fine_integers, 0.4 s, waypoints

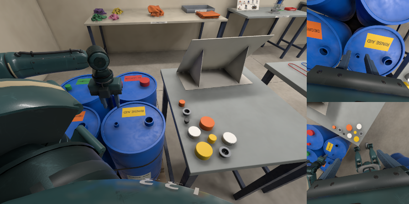R 414 46 478, 0 0 -100, 0 -100 0, 110. L 293 447 89, 1 0 -100, 70 -72 0, 41. Base. Head 40 44. Camera 92 53 497, 55 46 -69, 64 -77 0
41387,4573,47764,-31401,6,10,11000,29254,44674,8926,29089,11840,97,4105,0,0,0,6977,7675

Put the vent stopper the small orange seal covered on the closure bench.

41379,4590,47777,-31410,1,-1,11000,16937,53256,8887,29113,11862,35,4105,3,-5,-2,6972,7671
